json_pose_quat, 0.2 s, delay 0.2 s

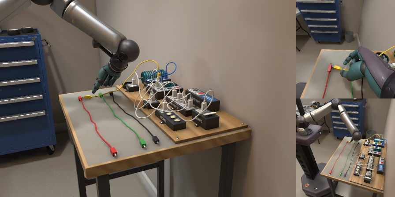R 471 186 862, -55 16 -82, 28 96 0, 8, tips 15 30 125, 16 63 125, 6 44 74, -10 40 66, -21 39 59. Base. Camera 265 -842 1190, 36 87 -34, 92 -39 -2
{"arm": {"position": [0.471, 0.186, 0.862], "rotation": [0.296, -0.135, -0.945, -0.042], "gripper": 0.008, "thumb": [0.015, 0.030, 0.125], "index": [0.016, 0.063, 0.125], "middle": [0.006, 0.044, 0.074], "ring": [-0.010, 0.040, 0.066], "little": [-0.021, 0.039, 0.059]}, "base": [0.000, 0.000, 0.000]}

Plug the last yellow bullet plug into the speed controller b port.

{"arm": {"position": [0.454, 0.193, 0.841], "rotation": [0.296, -0.131, -0.945, -0.040], "thumb": [0.015, 0.031, 0.124], "index": [0.016, 0.062, 0.125], "little": [-0.021, 0.039, 0.060]}}
